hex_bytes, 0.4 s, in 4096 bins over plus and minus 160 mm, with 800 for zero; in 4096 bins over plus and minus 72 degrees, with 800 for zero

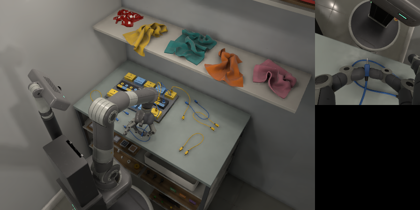R -86 1340 968, -15 95 -27, -95 -6 30, 5, tips 0 -16 156, 30 98 175, 0 11 159, -30 107 170. Base. Camera 1381, 0 74 67, 100 0 0

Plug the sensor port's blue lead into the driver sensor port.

5A1ADF47B7A073D943FFF8008008008007F380F8008008008007C6823800800800
